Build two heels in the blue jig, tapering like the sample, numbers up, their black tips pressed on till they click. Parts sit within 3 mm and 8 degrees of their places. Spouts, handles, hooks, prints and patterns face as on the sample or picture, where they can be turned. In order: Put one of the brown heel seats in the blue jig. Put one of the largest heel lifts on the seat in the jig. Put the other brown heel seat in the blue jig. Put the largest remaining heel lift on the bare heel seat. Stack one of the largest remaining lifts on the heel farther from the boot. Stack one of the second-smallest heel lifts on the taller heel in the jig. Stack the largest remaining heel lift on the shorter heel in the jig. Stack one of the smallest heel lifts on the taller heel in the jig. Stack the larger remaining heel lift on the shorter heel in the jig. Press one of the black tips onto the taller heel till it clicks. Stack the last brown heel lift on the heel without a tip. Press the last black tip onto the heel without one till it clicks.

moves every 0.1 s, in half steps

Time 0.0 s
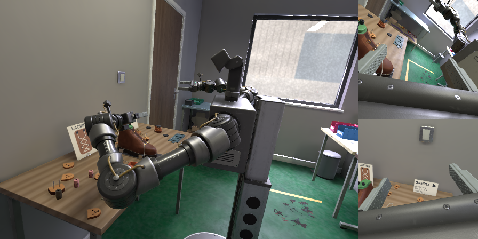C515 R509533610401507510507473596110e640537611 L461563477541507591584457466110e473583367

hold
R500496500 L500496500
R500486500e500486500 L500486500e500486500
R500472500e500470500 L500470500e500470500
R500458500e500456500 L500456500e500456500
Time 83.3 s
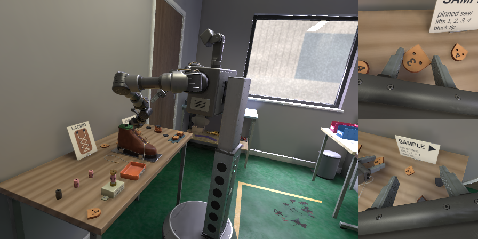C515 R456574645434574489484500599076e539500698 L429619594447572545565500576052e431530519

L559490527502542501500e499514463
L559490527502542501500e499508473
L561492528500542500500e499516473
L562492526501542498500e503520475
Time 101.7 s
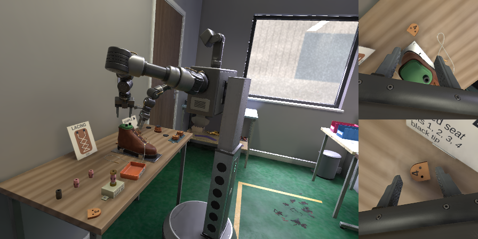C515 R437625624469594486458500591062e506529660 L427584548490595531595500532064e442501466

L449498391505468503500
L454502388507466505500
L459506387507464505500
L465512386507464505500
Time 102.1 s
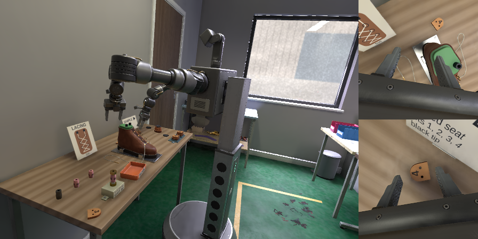C515 R437625624469594486458500591062e506529660 L417584526481593532585500552064e454509447

L471520385505464506500
L478528385505464506500
L482534383505462506500
L486534383504464508500
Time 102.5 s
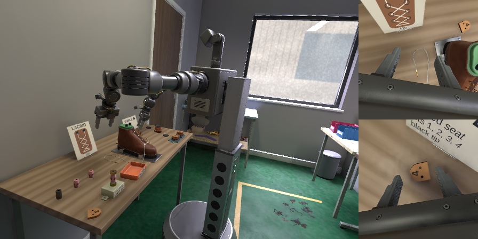C515 R437625624469594486458500591062e506529660 L411588503470591530570500572064e469519432

L493532383504464508500e587554448
L497532381504462508500e587558456
L503532383504462508500e587554463
L507532381503462507500e589548467
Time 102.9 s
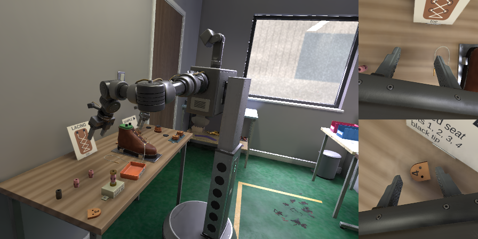C515 R437625624469594486458500591062e506529660 L410596478458588523547500588064e486529423

L513530380502462508500e593548472
L519530382502460508500e594550477
L525530383502462508500
L529530384502462508500
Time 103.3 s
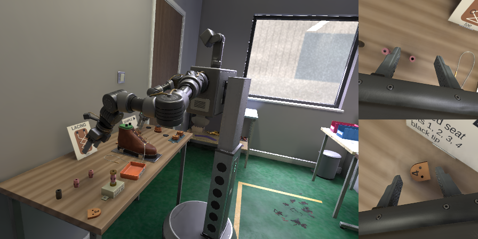C515 R437625624469594486458500591062e506529660 L413601457450585513526500597064e504538419

L534530385500462510500e589536494
L540530386500460510500e590542499
L546528388499460509500e585538503
L552528387499460509500e583534507
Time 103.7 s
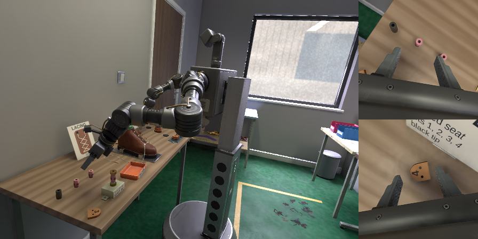C515 R437625624469594486458500591062e506529660 L421608432442582498497500600064e521546418

L555528390499462509500e581530510
L561530394499462509500e579532516
L564532398496462509500e575528518
L560544413497466508500e558508511
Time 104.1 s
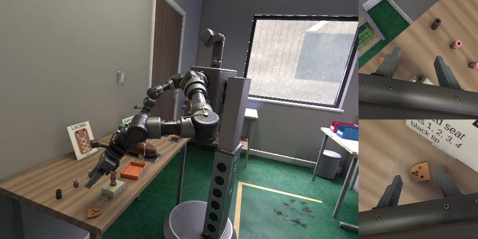C515 R437625624469594486458500591062e506529660 L431613413440579484474499597064e536551421

L554556426497472505500e540488501
L542552446497480505500e526492501
L527540465498486503500
L512522486
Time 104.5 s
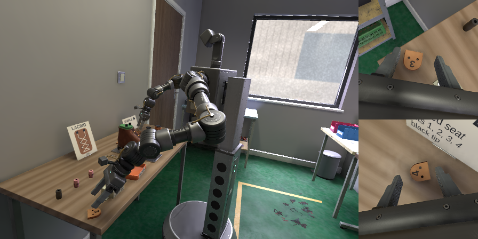C515 R437625624469594486458500591062e506529660 L440622399441576472458500591064e542551421

hold
hold
L500498500
hold
R498508499
